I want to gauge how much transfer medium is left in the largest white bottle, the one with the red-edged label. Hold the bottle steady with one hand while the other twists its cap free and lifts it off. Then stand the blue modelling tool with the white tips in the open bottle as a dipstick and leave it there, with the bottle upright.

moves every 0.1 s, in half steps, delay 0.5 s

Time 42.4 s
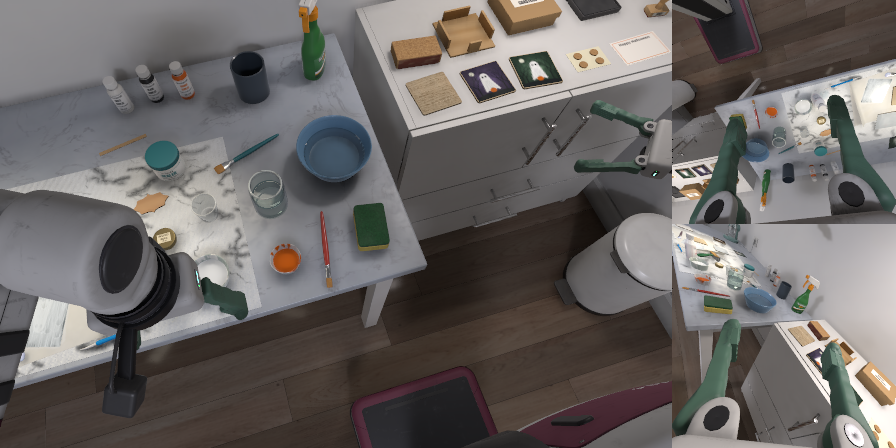C566 R608658365410521539535481592100e657640284 L462620275500600500404500471100e443581221

hold
R500504500 L500504500
R500514500e500514500 L500514500e500514500
R500528500e501530498 L500528500e500528500
R500540500e500540500 L500540500e500538500
R500548500e497542500 L500548500e501544498
R500548500e496542502 L500548500e500544500
R500542500e499540502 L500542500e500540500
R500538500e500540500 L500538500e500538500
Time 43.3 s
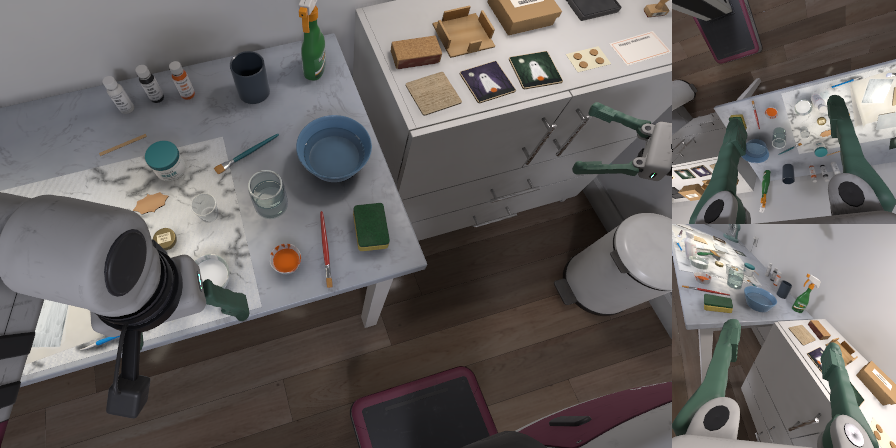C566 R608661365410521539535481592100e656641284 L462622275500600500404500471100e443583221

R500538500e501540498 L500538500e500538500
R500540500e500540500 L500540500e500540500
R500540500e500540500 L500540500e500540500
R500540500e500540500 L500540500e500540500
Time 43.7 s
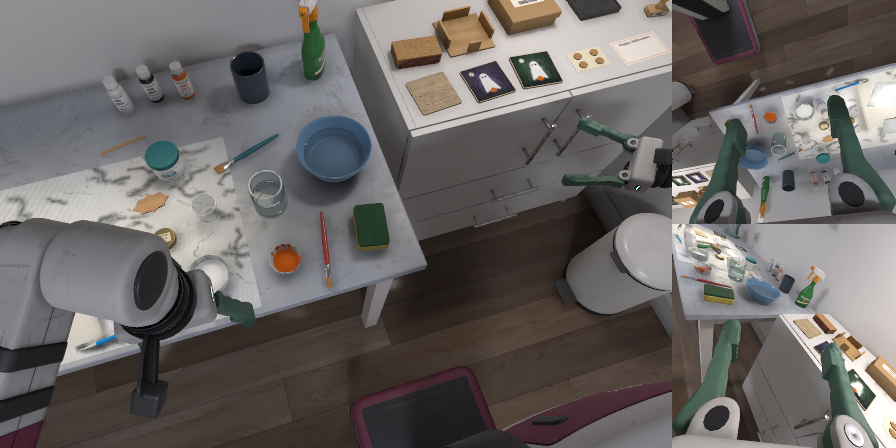C566 R608672365410521539535481592100e656653284 L462634275500600500404500471100e443594221

R500538500e500540500 L500538500e500540500
R500538500e500540500 L500538500e500540500
R500538500e503538500 L500536500e500538500
R500530500e506536499 L500528500e500534503
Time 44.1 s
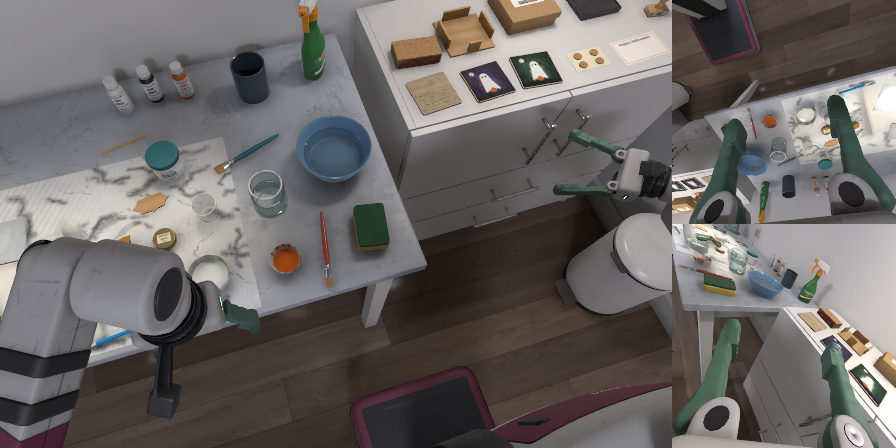C566 R608680365410521539535481592100e656660284 L462641275500600500404500471100e443601221

R500516500e507524498 L501516498e500522503
hold
R501500498
hold
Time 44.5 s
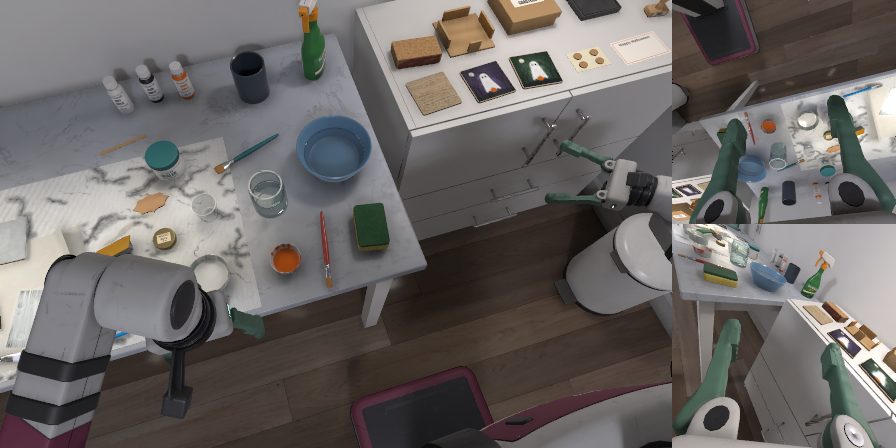C566 R608690365410521539535481592100e656671284 L462651275500600500404500471100e443612221

L500502500
hold
R497500500498500499460 L499502502500498497480
R493498502497500498460 L496504502499494494500
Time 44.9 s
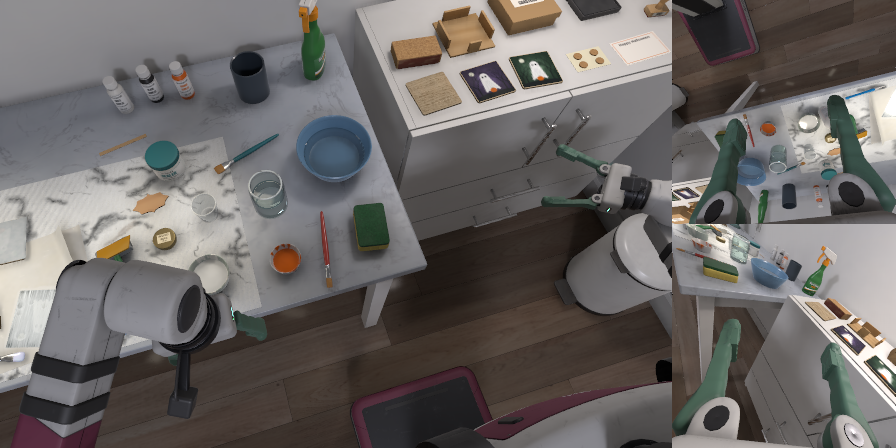C566 R608692365410521539535481592100e657674284 L462653275500600500404500471100e443615221

R488498503495500496460 L495510503500488490500
R479496504491502495500 L492514507501480483500
R475492506488502493500 L489516507502476478500
R472490506488502493460 L489520507503474477500
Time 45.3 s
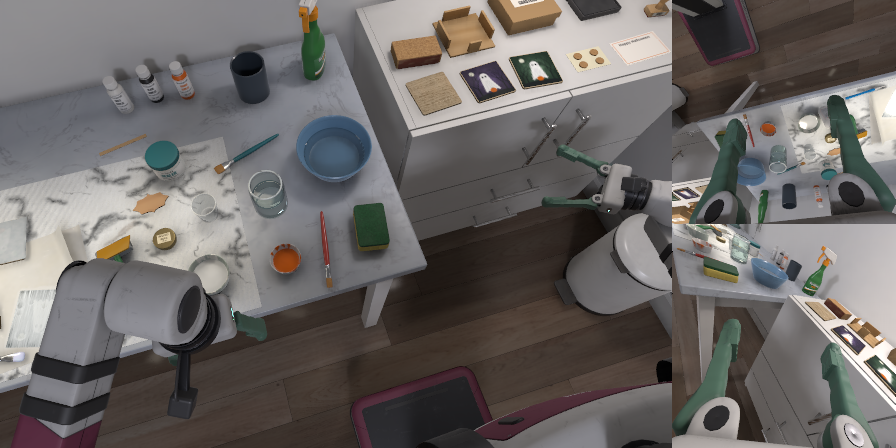C566 R608692365410521539535481592100e657674284 L462653275500600500404500471100e443615221

R470490509488502493466 L488520509505472478500
R469488511486502492500 L487518510505472478500
R469486511486502492500 L487520510503472480500
R466486511488502493500 L487522510503472480500
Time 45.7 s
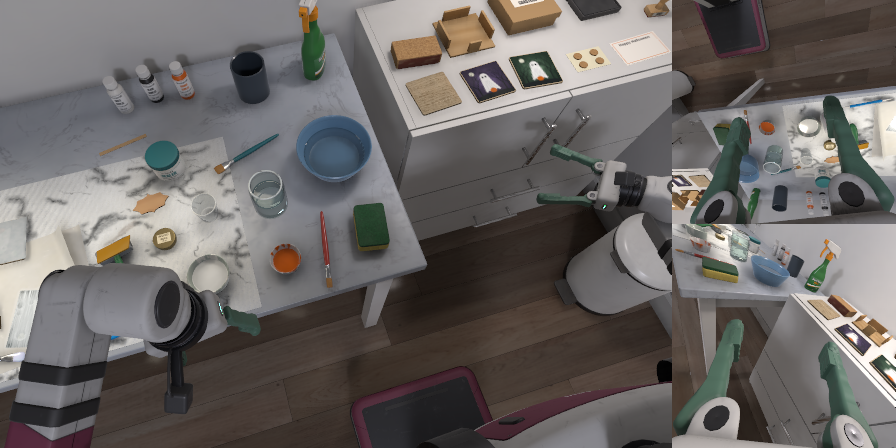C566 R604691366412527538536486592086e657673285 L460656276513599501410512457083e443615219

R464486513488500493500 L487520510505472478500
R466486511485500493500 L488518509505472478500
R465486508485502493500 L488520509503472480500
R465486508488502493500 L488520509503472480500
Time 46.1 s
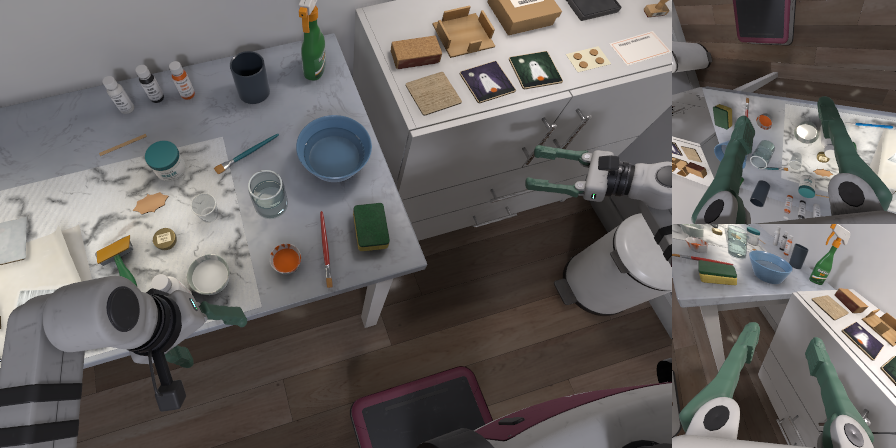C566 R598689368414535537537493593055e655673288 L458660278527596507423526442080e444614215

R465488508488500493500 L488520509505472481500
R465488508488500493500 L487520507505472481500
R465488508486500492500 L488518506503472480500
R467488507486502492500 L488518506503472480500
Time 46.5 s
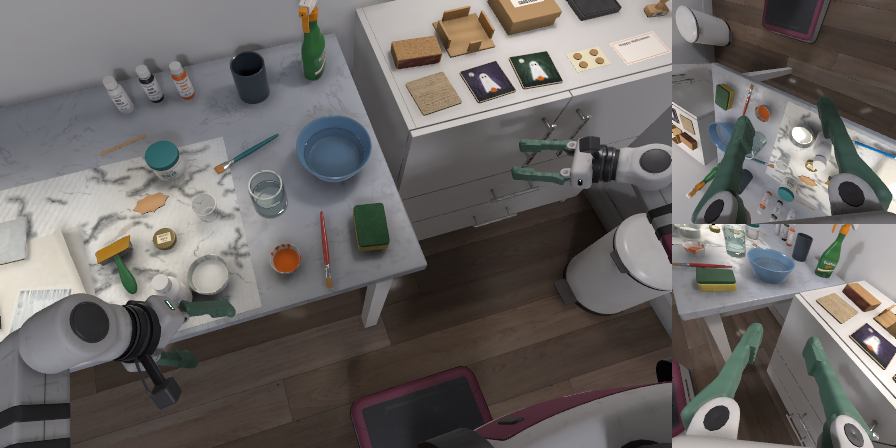C566 R590686370416543533537501593052e652671295 L455664280540590517443539428080e444617212

R469490506488502493500 L487518507505472478500
R471490505488502493500 L487516507505472478500
R471490505486502492500 L488516506503472480500
R471488505489502491500 L488518506503472480500
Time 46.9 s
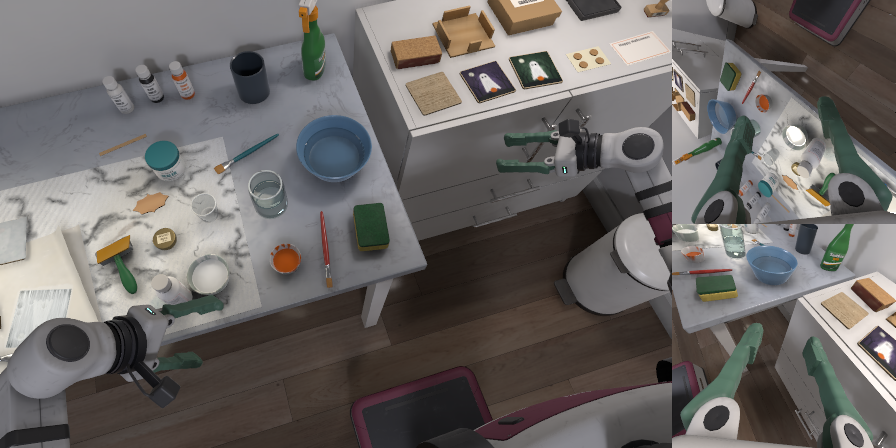C566 R582683372419551529538508592052e647670301 L452669281549582529467549419080e445622210

R471488505489502491500 L485516506505472478500
R472488503489504491500 L483516505505472478500
R470490502489504491500 L486516504503472480500
R472490503487504490500 L486516504503472480500
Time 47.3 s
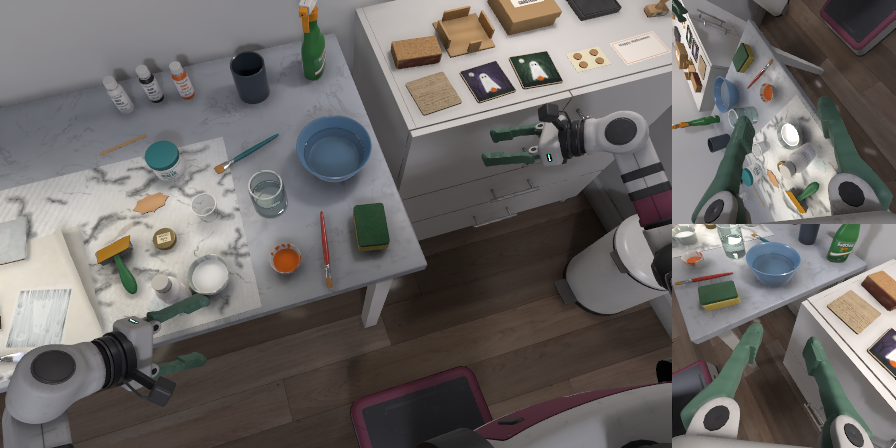C566 R575681374423558525541515590052e641668308 L449673283554572543493554416080e446628207

R473488502487504490500 L483516505505472478500
R474488500489504491500 L483516505505472478500
R474486500489504491500 L483516505505472478500
R472486501489506491500 L482516504503474477500
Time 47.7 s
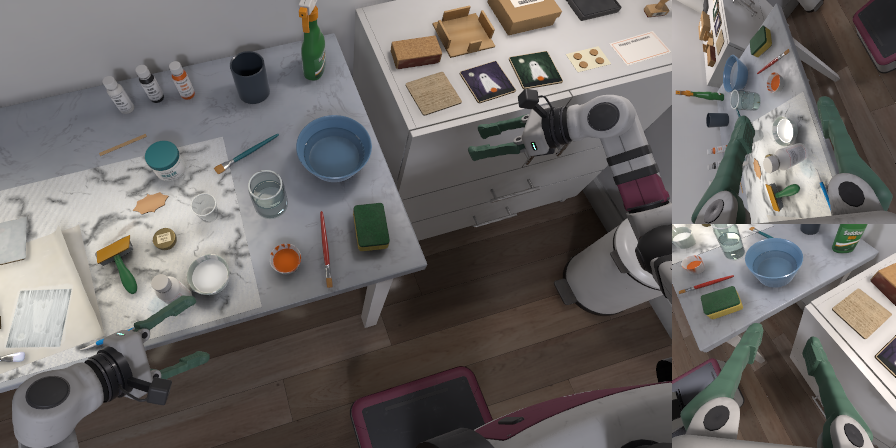C566 R567678375428566521544520587052e633665315 L445677284554560558524555420080e449636203

R472486501489506491500 L482516504503474477500
R473486499490506490500 L482516504505474478500
R476484499490506490500 L482518504505474478500
R474482497491506493500 L482518504504474475500
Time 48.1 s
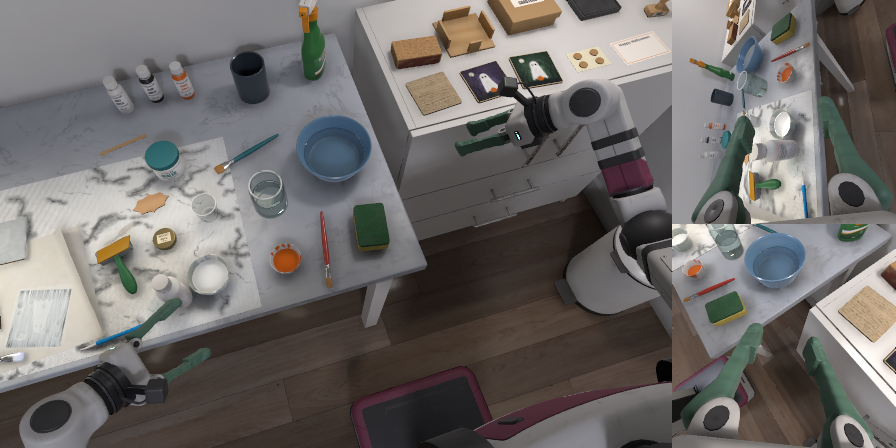C566 R561675375434573517549525584052e625661319 L442680285550549571550551430080e452642201

R474484497491506493500 L481518505504474475500
R474484497489506491500 L478518505503474477500
R473482499490506490500 L478520505503474477500
R472480496490508490500 L478522505506474477500
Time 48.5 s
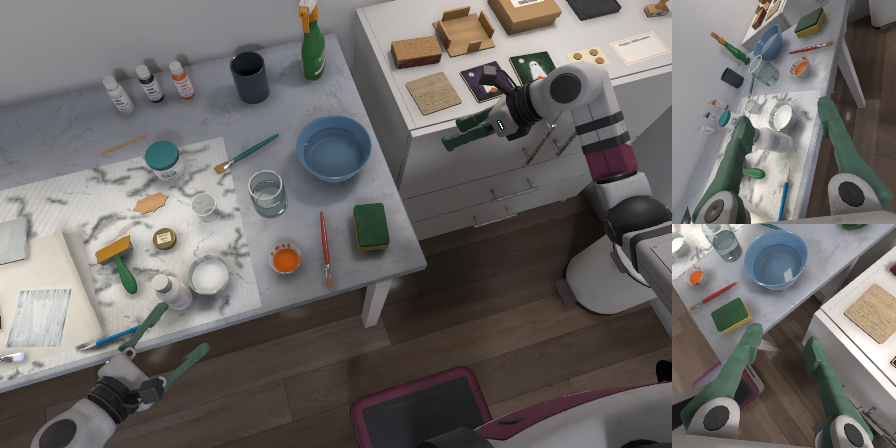C566 R555672375440579514555528579052e618656323 L437684286542539582571542443080e456649200

R472480493491508493500 L478522505506474477500
R471480495491506493500 L477524507504474475500
R472480496489506491500 L477524507505474478500
R471478495489508491500 L473526509505474478500
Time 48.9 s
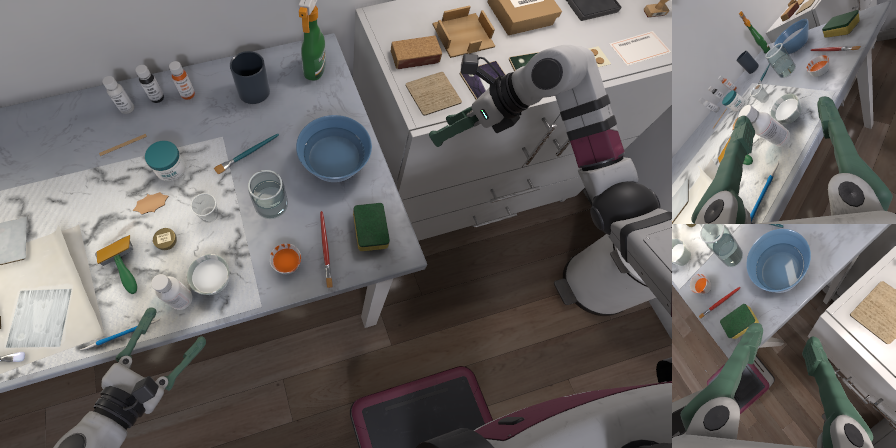C566 R549669375446583510560530574052e610651327 L433688287532529590587528460080e459656200

R472478493491508493500 L475524509502478481500
R472478493492508494500 L479520507503482487500
R477482494492506494500 L483514505502486491500
R484486495492504497500 L492508504
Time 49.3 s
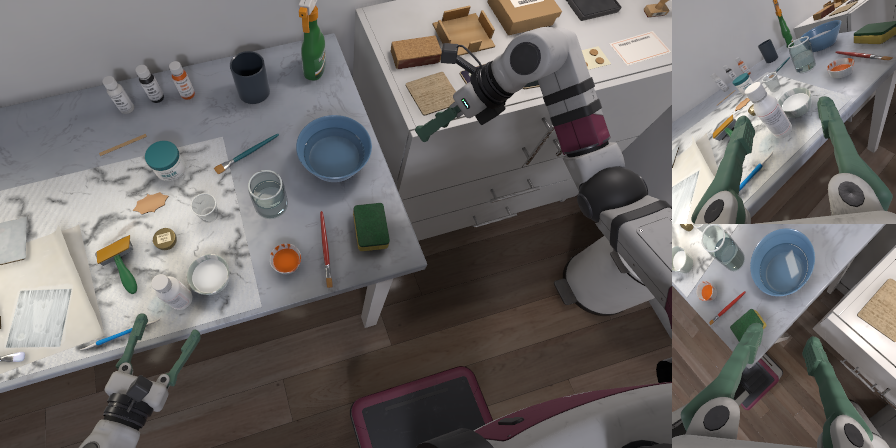C566 R543664373452587506566532568052e602644329 L427694289518521596597512480080e464663202

R491492498 L499502502500498497500
R497496500500502500500 L500500500
hold
hold
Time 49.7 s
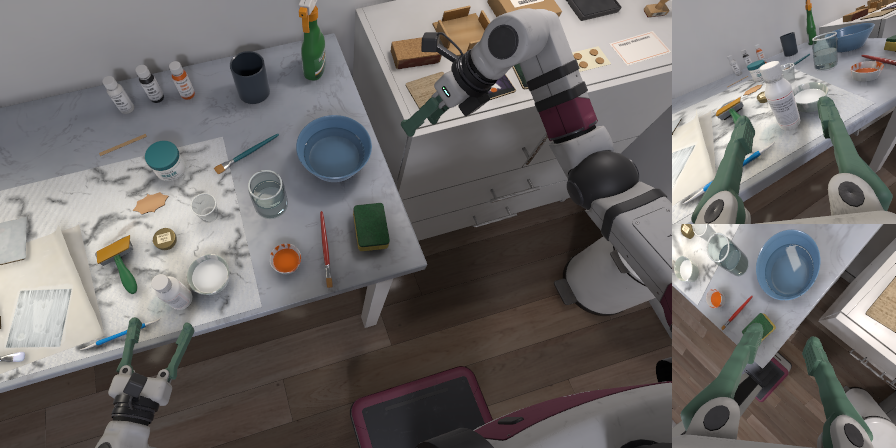C566 R536660372457590502572532562052e595636330 L423698290506517598600501494080e466667205

hold
L501500511499500502490
L503502522499500502480
L503504538
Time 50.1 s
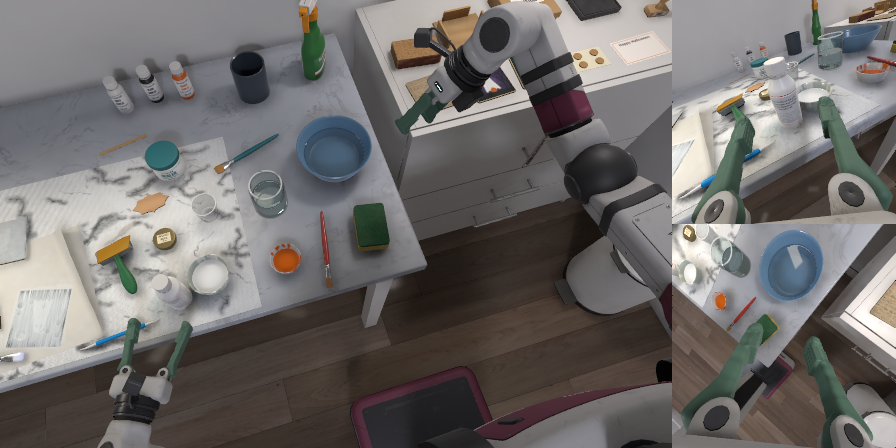C566 R535659372458591502573533560052e594634330 L422699290505517598600499495080e466668205

L503504551
L504504554
L503506548
L502506540500498500500
L502504532
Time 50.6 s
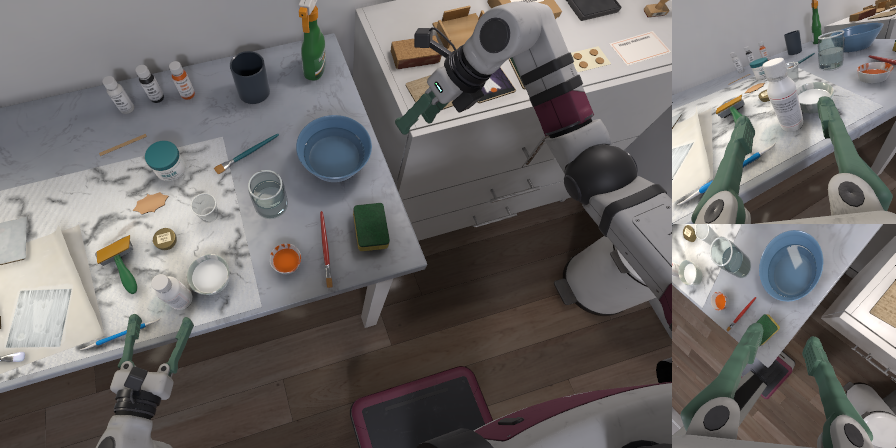C566 R535658372458591502573533560052e594634330 L422699293505518598600500495080e466668207

L501504524
L500502516
hold
hold
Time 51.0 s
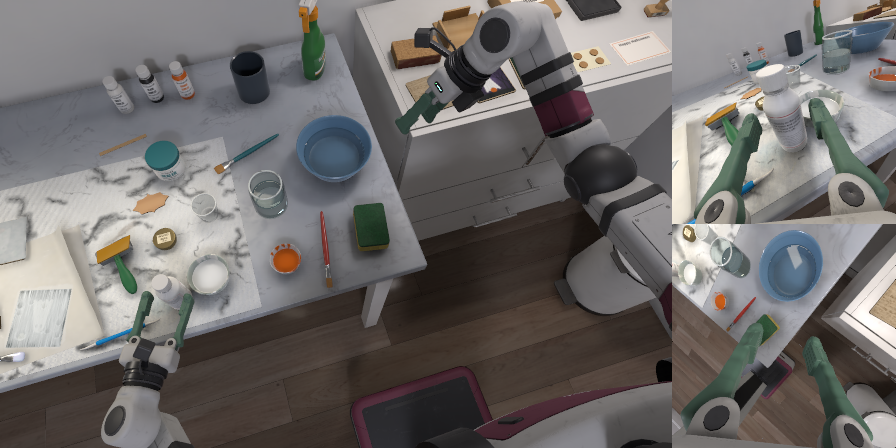C566 R535659372458591502573533560052e594634330 L423700304505518598600500495060e466671216

hold
L500500500499500502473
hold
hold
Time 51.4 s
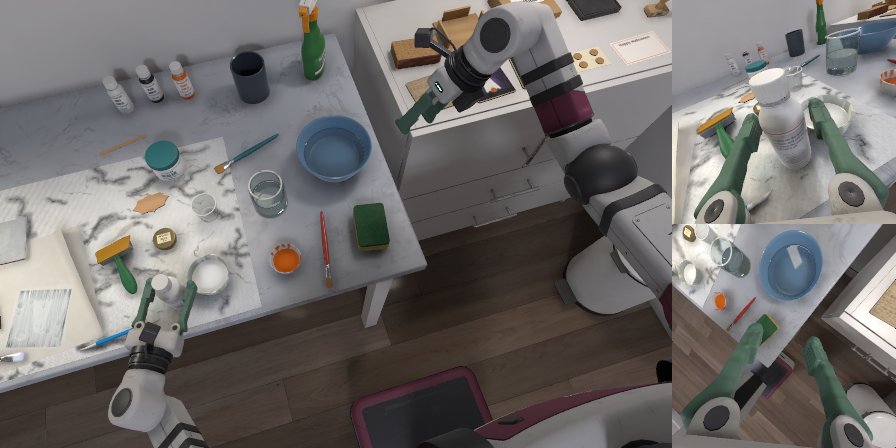C566 R535659372458591502573533560052e594634330 L423701310505517598600500495060e467673221

hold
hold
hold
hold
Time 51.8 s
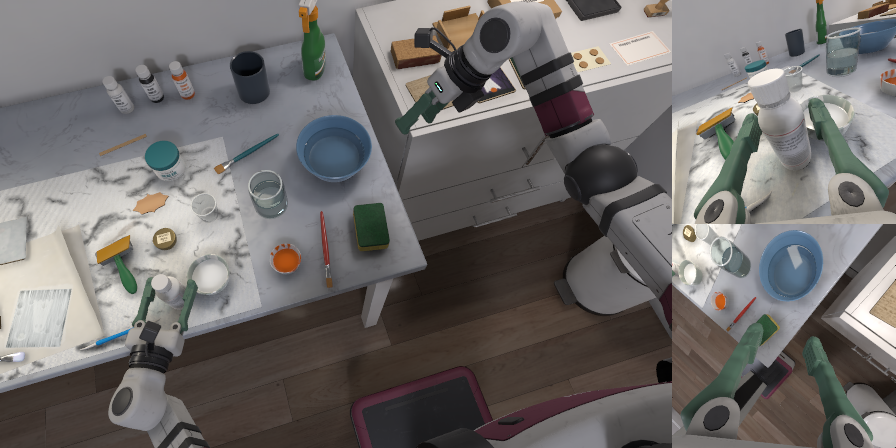C566 R535659372458591502573533560052e594634330 L423701310505518598600501495060e467673221

hold
hold
hold
L500500500501500498492
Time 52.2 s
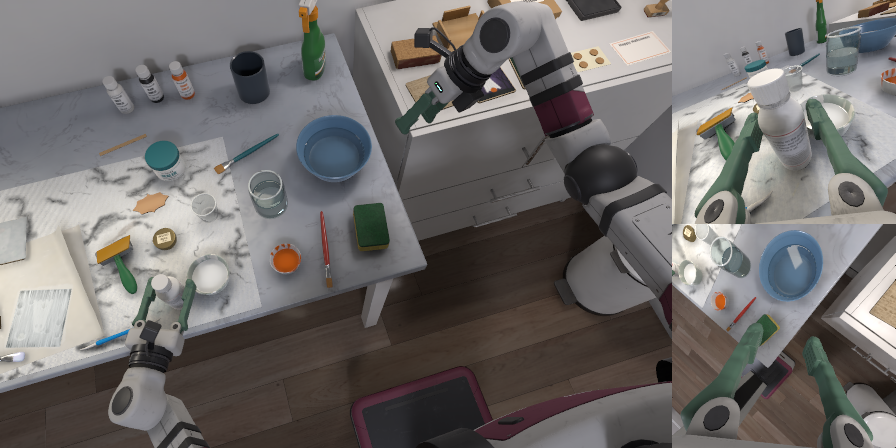C566 R535659372458591502573533560052e594634330 L423701310504518598600501495051e467673221

hold
hold
hold
hold
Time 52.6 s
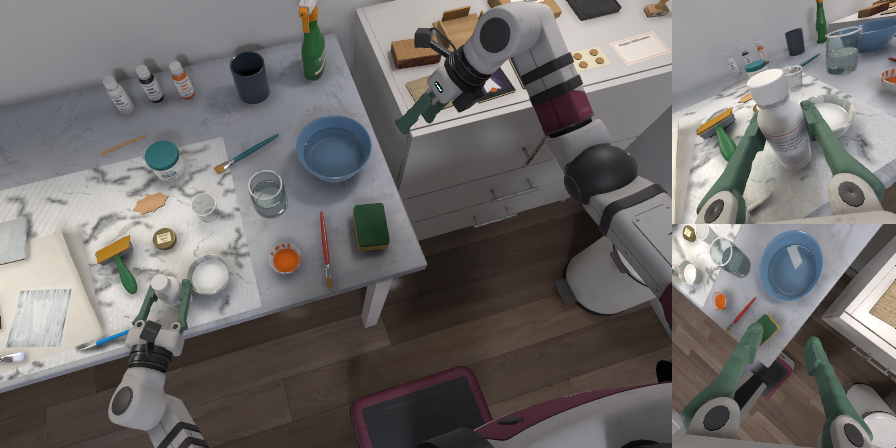C566 R535659372458591502573533560052e594634330 L423701310504518598600501495040e467673221

hold
hold
R500500500493512499500 L500492500
R500500500487528500500 L503480500
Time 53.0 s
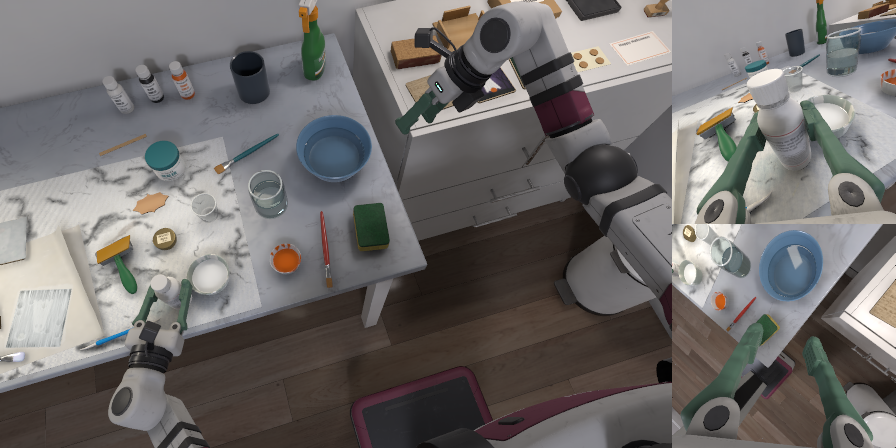C566 R535659372458591502573533560052e594634330 L423701310504518598600500495039e467673222

R500500500480544502500 L506462505500504503500
R501500498473556502500 L514446511500508503500
R503500500472560501500 L528436522499514504500
R502500501472560501500 L547436534498522506500
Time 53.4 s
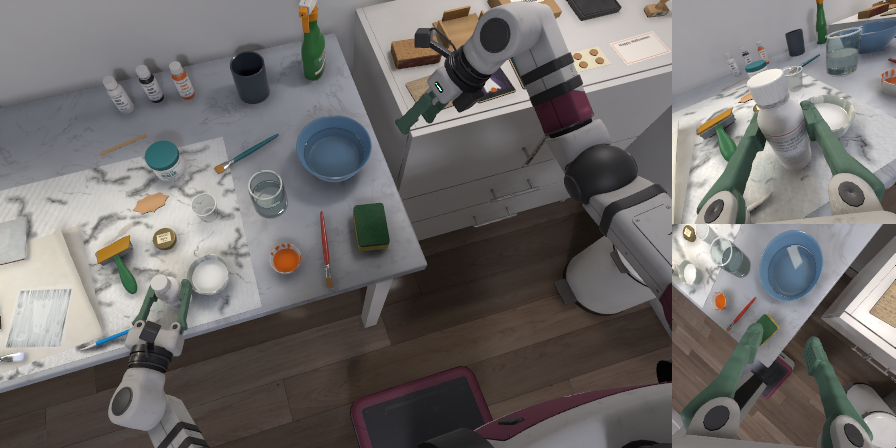C566 R535659372458591501574533559052e594634330 L423701310505518598600500495039e467673222

R502500501472560501500 L563446542498526509500
R500498500472562501500 L577456545498526509500
R500500500472562501500 L584468548500524510500
R501500498472560501500 L587478548503524510500
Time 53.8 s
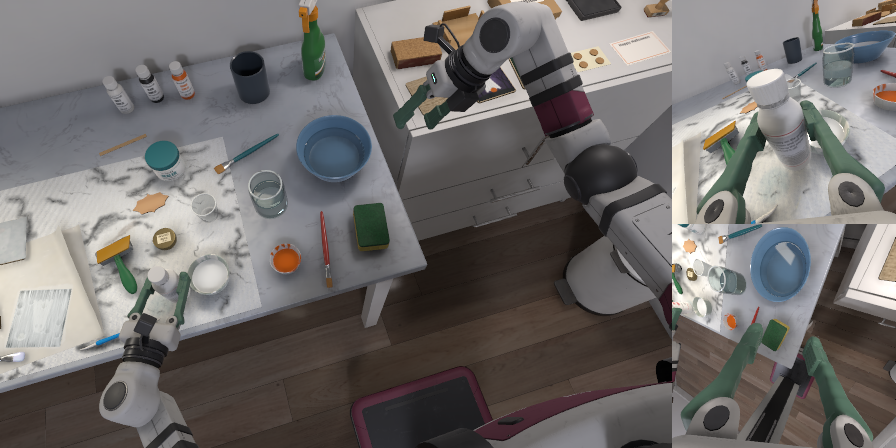C566 R535659372458591501589542516052e594634330 L427690313510518598599502489039e463669217

R501500498472560501500 L588484549503524510500
R500498500473560502500 L590488551503522510500
R500500500473562502500 L590492551505520509500
R502500501472562501500 L589492552507520508500
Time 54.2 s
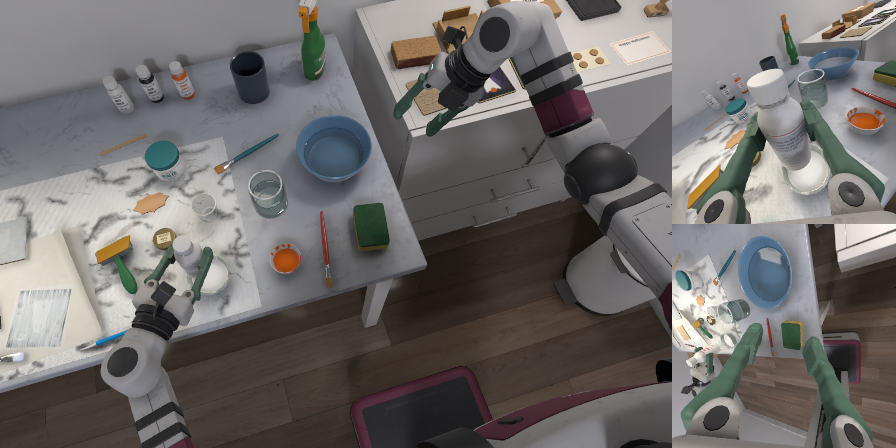C566 R535659372458591501585540464052e594634330 L443680323526521594595509471039e461667221

R501500498470560502500 L588492554505520507500
R501500498470560502500 L588492554505518507500
R500500500472560501500 L588492554505516507500
R500498500472562501500 L588492554505514507500
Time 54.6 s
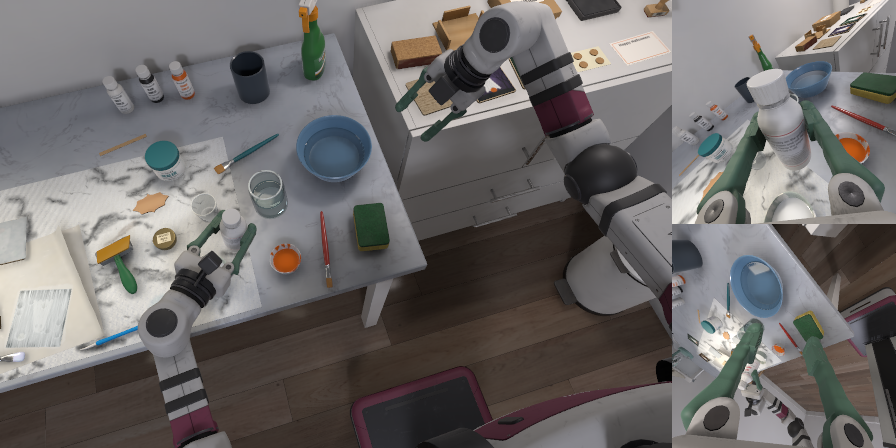C566 R535659372458591502557528423052e594635330 L462678334540521589589517457039e465672231

R501498498472562501500 L586496552503514505500
R501500498472560501500 L588498554501512506500
R500500500470560502500 L589500552497510508500
R500500500473558502500 L589504552495508509500
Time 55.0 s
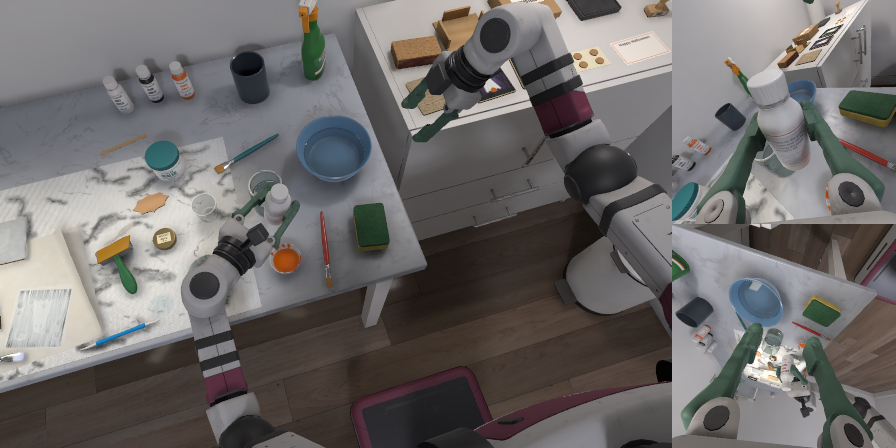C566 R535659372458591501520511403052e594635330 L479676345549519585582523447039e471675241

R503500500479548501500 L586508552493506512500
R501500498484534500500 L584514551490504513500
R500498500490518500500 L580520550488498516500
L573524547488494519500
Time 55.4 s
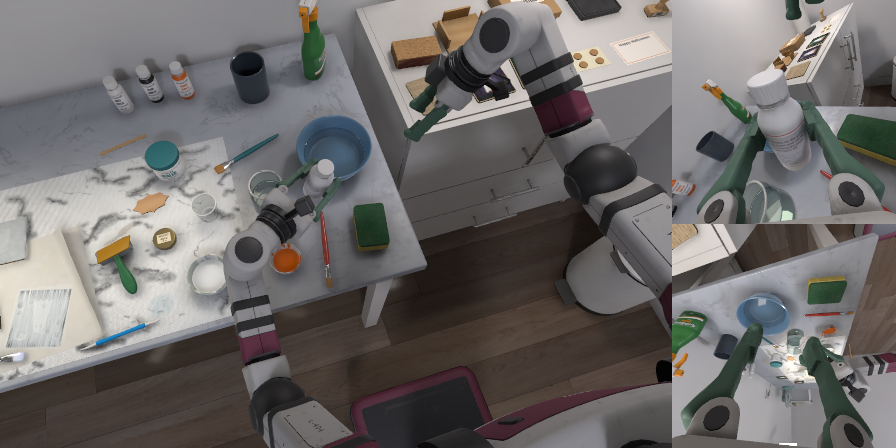C566 R535659372458591501473489404052e594634330 L498676357556520580576527441039e480678255

L554520535489494517500
L534514522493494512500
L517506511
hold
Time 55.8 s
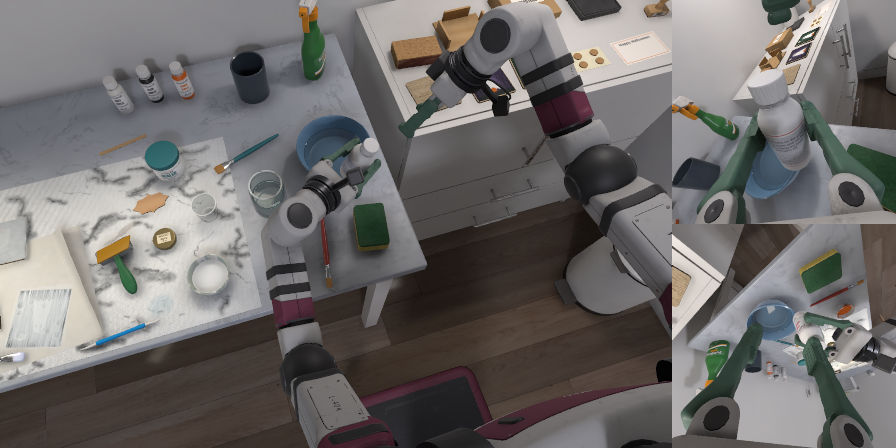C566 R535659372458591502444476421052e594635330 L517678368556530577571530437039e491676267

hold
hold
R498508499500500500494
R493518499502500501490
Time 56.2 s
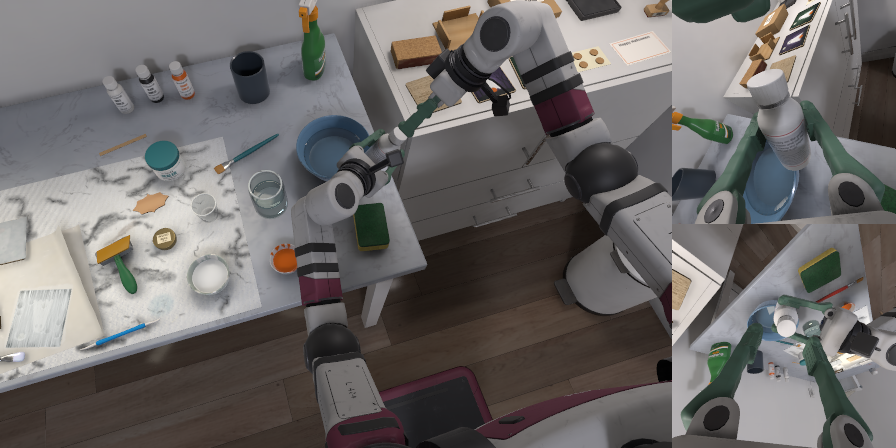C566 R536659372458591501444475421052e594634330 L527682375548541577571534438039e500674275

R486530499
R480538500
R482538501
R486532499
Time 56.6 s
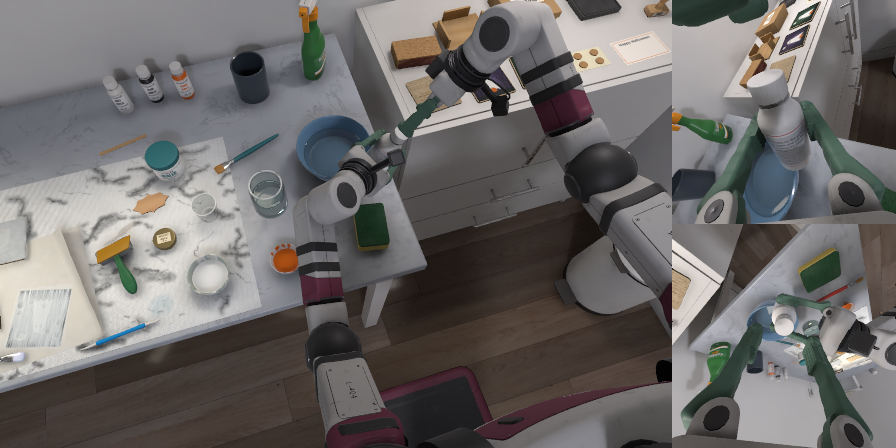C566 R535659372458591501444475421052e594634330 L527682376548541577570534438039e500674275

R490522500
R494512501
R498504499
hold
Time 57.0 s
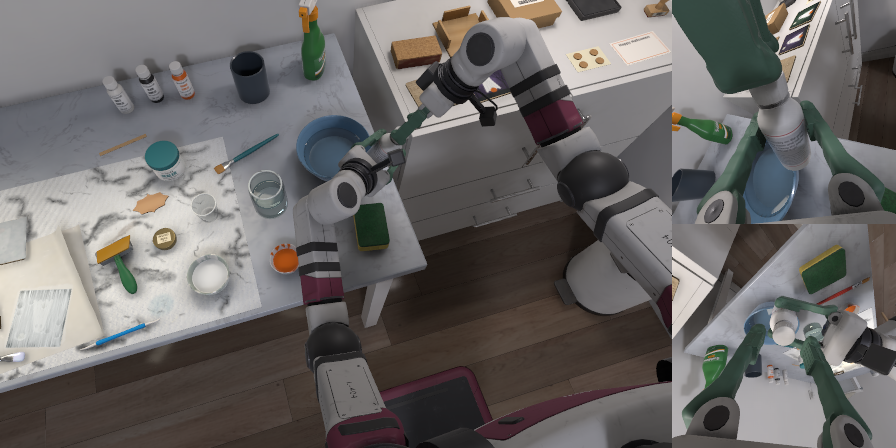C566 R531667372458591501444475421042e592637329 L527682376548541577570534438039e500674275

R500500500
R500500500499500502475
hold
hold
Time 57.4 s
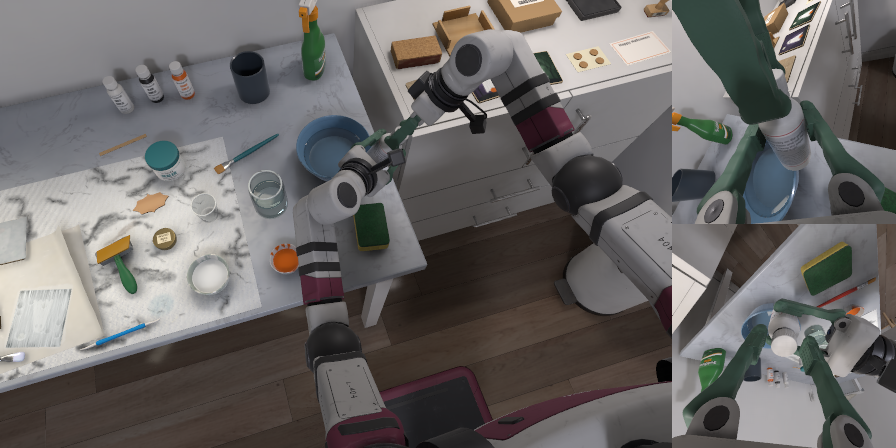C566 R530670372457590502444475421042e591638328 L527682376548541577570534438039e501674275

hold
hold
hold
hold
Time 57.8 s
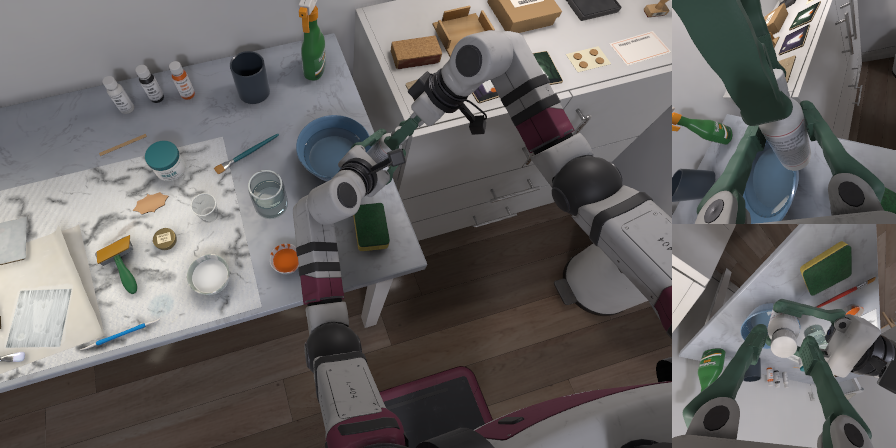C566 R530670372457590501444474421042e591638328 L527682376549541577570534438039e501674275

hold
hold
hold
hold
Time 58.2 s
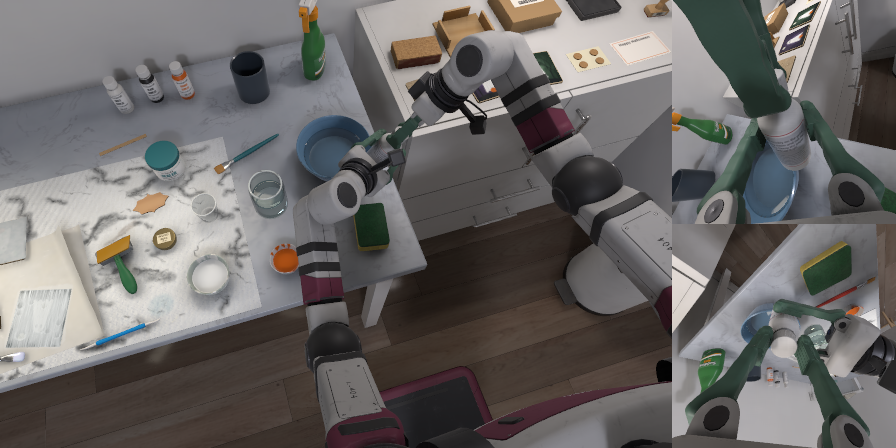C566 R530670372457590501444474421029e591638328 L528682376548541577570534438039e501674275

hold
R500498500511480499500
R500498500521458499500
R501500498532432498500
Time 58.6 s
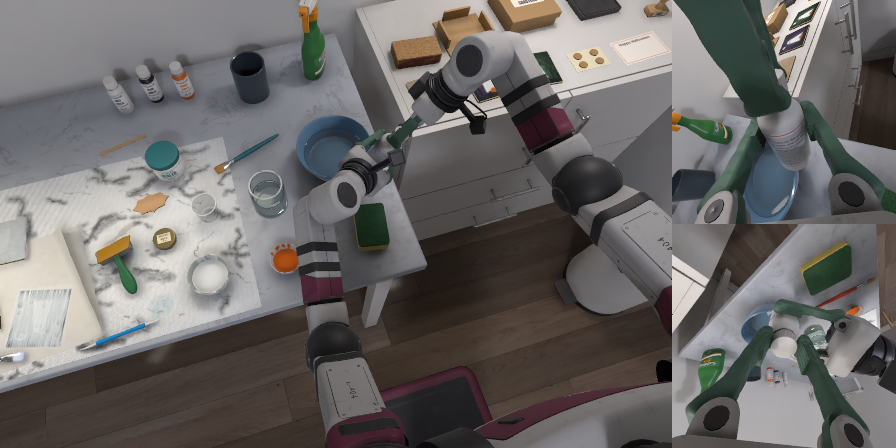C566 R530670372457590501444474421028e591638328 L528682376549541577570534438039e501674275

R501498498542412498500
R500498500547406499500
R500498500547406499500
R500498500547406499500 L498500499497500500500
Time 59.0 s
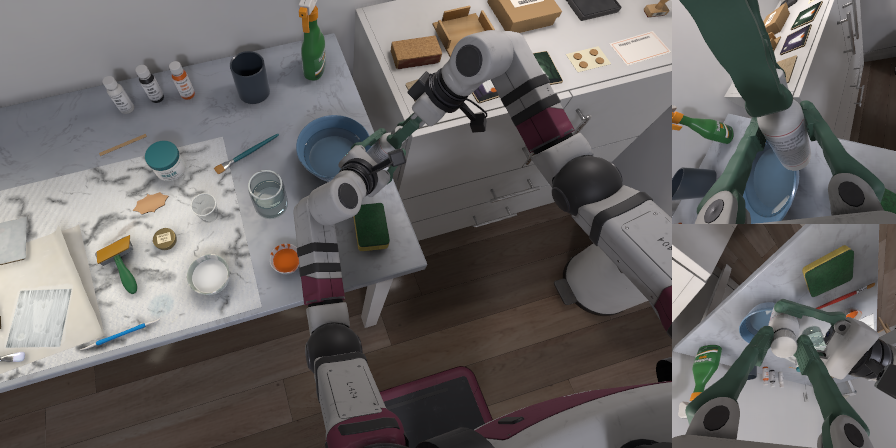C566 R530670372457590501456480412028e591638328 L527682376547540579571535439039e501674274

R500498500546406500500
R500498500546408500500
R502498501546408500500
R500498500546408500500 L500500500
